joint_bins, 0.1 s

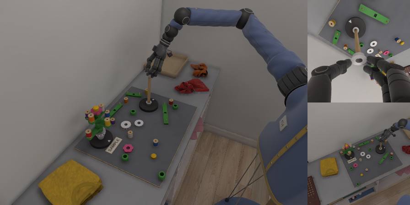R joints 120 71 -109 108 -64 13 13, 783 -445 282, 39 33 -86, -49 86 11, 36, tips 0 -31 177, 15 31 178, -15 24 177. Torso joints 623. Base. Camera 595 651 987, 10 -75 -65, -98 -17 4

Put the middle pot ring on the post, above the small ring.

127 128 128 128 129 127 128 35 128 128 128 128 128 128 128 128 128 128 128 128 128
